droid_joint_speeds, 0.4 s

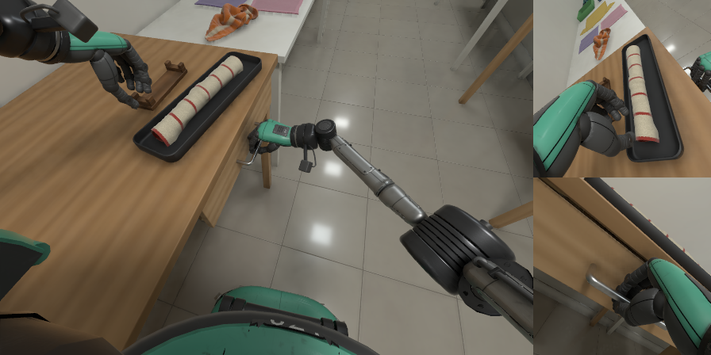R joints 52 4 -53 50 110 -48 -87, 546 150 757, 6 56 -82, 9 82 57, 0, tips 15 41 123, 22 48 123, 4 47 122, -12 46 119, -27 55 109. L joints 54 105 -38 134 77 -56 43, 436 331 1011, 8 0 -100, -100 0 -8, 26, tips 15 -26 124, 21 -68 125, 4 -67 125, -13 -68 122, -28 -70 109. Torso joints 222. Base. Head 11 49. Camera 139 14 1259, 53 13 -84, 20 -98 -3

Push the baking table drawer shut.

[0.02, -0.05, 0.00, -0.06, -0.01, 0.01, -0.01, 1.00, 0.000, 0.000, 0.000, 0.000, 0.000, 0.000, 0.000, 0.000, 0.000, 0.000, 0.000, 0.000, 0.000, 0.000, 0.000, 0.00, 0.00, -0.01, 0.00, 0.00, 0.01, -0.01, 0.73, 0.000, 0.000, 0.000, 0.000, 0.000, 0.000, 0.000, 0.000, 0.000, 0.000, 0.000, 0.000, 0.000, 0.000, 0.000, 0.000, 0.000, 0.000, 0.000, 0.00, 0.00]
